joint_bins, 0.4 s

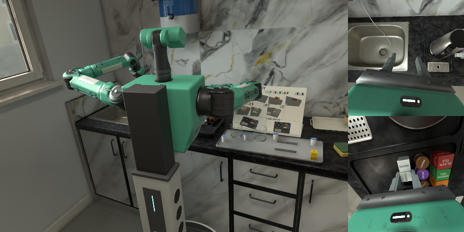R joints 80 13 -97 82 81 -80 -15, 605 15 51, 0 0 -100, 100 -9 0, 28. L joints 134 78 -121 117 81 -68 24, 581 432 345, 59 -1 -81, -22 -96 -15, 56. Torso joints 662. Base. Camera -943 -517 804, 83 40 -39, 40 -91 -10

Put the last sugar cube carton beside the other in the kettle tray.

128 127 128 127 128 128 128 100 128 128 128 128 128 128 128 131 128 128 128 128
